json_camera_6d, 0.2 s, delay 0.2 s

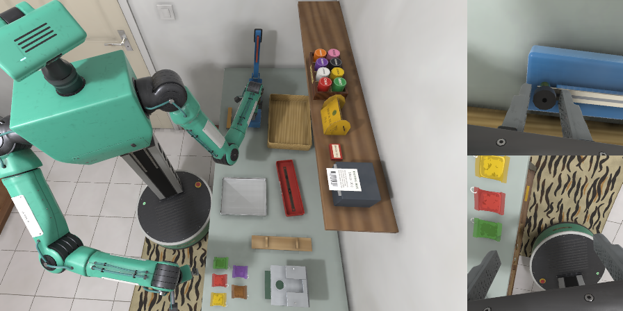R -198 467 932, 4 48 88, -94 32 -14, 110. L 114 -230 1409, 4 48 88, 14 -87 47, 33. Base. Camera 1229, -4 -47 -88
{"right": {"position": [-0.198, 0.467, 0.932], "rotation": [0.348, 0.819, -0.457, -0.937, 0.322, -0.136], "gripper": 0.110}, "left": {"position": [0.114, -0.230, 1.409], "rotation": [-0.989, -0.100, 0.105, 0.138, -0.874, 0.466], "gripper": 0.033}, "base": [0.000, 0.000, 0.000]}

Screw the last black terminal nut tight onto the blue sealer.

{"right": {"position": [-0.198, 0.467, 0.932], "rotation": [0.348, 0.819, -0.457, -0.937, 0.322, -0.136], "gripper": 0.110}, "left": {"position": [0.114, -0.231, 1.408], "rotation": [-0.716, 0.627, -0.307, -0.697, -0.619, 0.362], "gripper": 0.033}, "base": [0.000, 0.000, 0.000]}
